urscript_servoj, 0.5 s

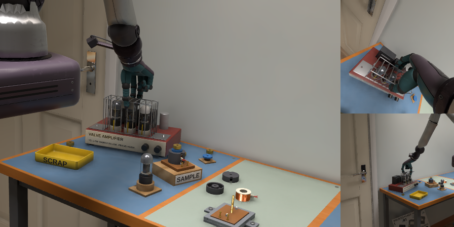R joints -19 52 1 100 -9 -9 6, 579 208 143, 1 0 -100, 92 39 0, 50, tips 15 9 124, 24 74 126, 6 75 125, -10 40 65, -22 39 59. Torso joints 878. Camera -397 -735 473, 75 61 -26, 64 -76 7
servoj([-0.3338, 0.9085, 0.0109, 1.7373, -0.1611, -0.1581, 0.1064])
rq_move(121)
set_thumb([0.015, 0.009, 0.124])
set_index([0.024, 0.074, 0.126])
set_middle([0.006, 0.075, 0.125])
set_ring([-0.010, 0.040, 0.065])
set_little([-0.022, 0.039, 0.059])
set_torso([0.878])

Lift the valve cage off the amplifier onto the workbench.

servoj([-0.3106, 0.8615, 0.0352, 1.7506, -0.1724, -0.1156, 0.1059])
rq_move(169)
set_thumb([0.016, 0.028, 0.122])
set_index([0.023, 0.065, 0.124])
set_middle([0.006, 0.066, 0.123])
set_ring([-0.010, 0.040, 0.061])
set_little([-0.021, 0.040, 0.055])
